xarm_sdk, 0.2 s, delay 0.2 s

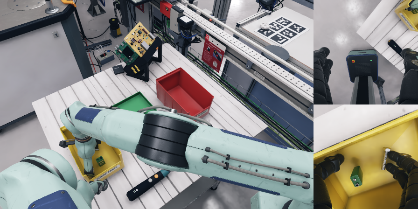R 760 -329 780, 10 4 -99, 34 -94 0, 96, tips 0 -60 177, 15 58 178, -15 58 178. L 609 -81 1011, 0 0 -100, 0 -100 0, 152, tips 0 92 177, 15 -91 178, -15 -91 178. Camera 425 -17 1592, 12 -61 -79, -98 -18 -2
right.set_servo_cartesian([760.5, -329.3, 780.0, -179.9, -6.2, 19.8])
right.set_gripper_position(534)
right.move_thumb(0.0, -59.8, 176.7)
right.move_index(15.2, 58.3, 177.8)
right.move_middle(-15.2, 58.4, 178.1)
left.set_servo_cartesian([608.6, -81.1, 1010.8, -180.0, 0.0, 0.0])
left.set_gripper_position(850)
left.move_thumb(0.0, 92.1, 176.5)
left.move_index(15.2, -90.6, 178.0)
left.move_middle(-15.2, -90.6, 178.0)

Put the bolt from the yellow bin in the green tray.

right.set_servo_cartesian([764.4, -342.8, 782.4, -180.3, -6.5, 17.8])
right.set_gripper_position(469)
right.move_thumb(0.0, -51.8, 176.7)
right.move_index(15.2, 51.3, 177.8)
right.move_middle(-15.2, 51.4, 178.1)
left.set_servo_cartesian([608.5, -81.2, 1010.9, -180.0, 0.0, 0.0])
